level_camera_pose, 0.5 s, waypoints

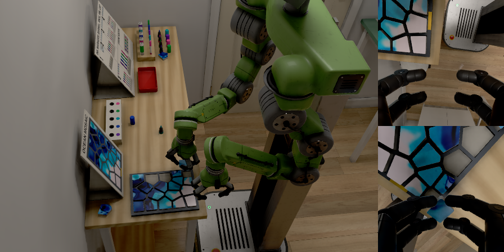R 28 1235 890, -1 100 1, -75 -1 66, 9, tips 18 -12 131, 18 13 131, -18 11 131, -18 -14 131. L 128 1176 722, 0 100 0, 98 0 21, 40, tips 19 28 131, 18 -28 130, -18 -28 131, -18 28 130. Base. Camera 1302, 3 75 66, 100 -4 0
R507809473499600501425499566009t500500500i500500500m500500500r500500500 L532794431500600500598500521040t500500500i500500500m500500500r500500500 B500500500

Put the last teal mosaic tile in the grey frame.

R511809470500600500420500560000t500505497i500489494m500490494r500513492
